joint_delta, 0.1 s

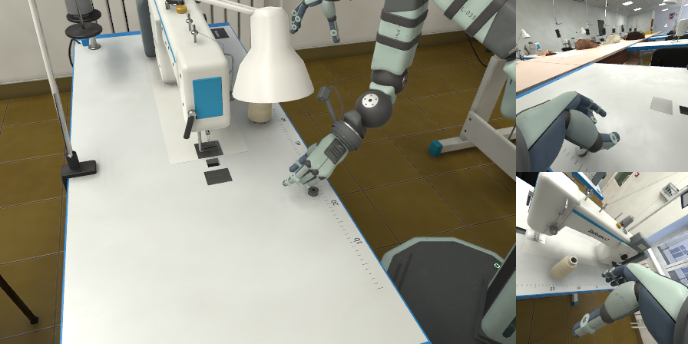R joints 133 -14 66 73 67 -13 -2, 527 99 215, 0 0 -100, 100 0 0, 81, tips 13 -10 103, 18 89 104, 3 90 105, -11 90 102. L joints 123 -6 6 129 58 21 138, 446 356 37, 65 17 -74, 19 -98 -5, 21, tips 12 -16 104, 13 -62 105, 5 -37 62, -9 -34 55. Torso joints 633. Camera 201 946 592, 36 -67 -65, -87 -49 2

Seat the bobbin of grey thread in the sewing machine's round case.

R500500500500500500500500 L495514583535574428596499t500500500i500500500m500500500r500500500
